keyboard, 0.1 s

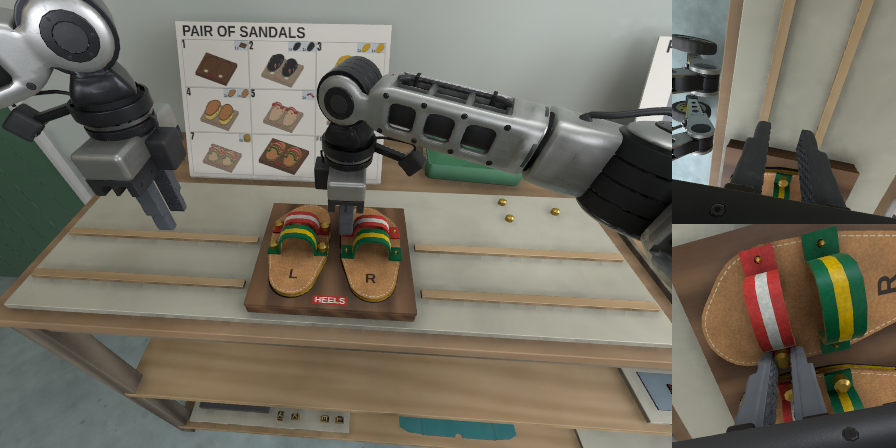R 16 356 348, 0 100 -1, -7 -1 -100, 13. L -215 278 292, 0 100 0, 5 0 100, 24. Base. Head 3 46. Camera 425, 0 72 70, 100 0 0

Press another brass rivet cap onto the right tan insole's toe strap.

R> f3 x13
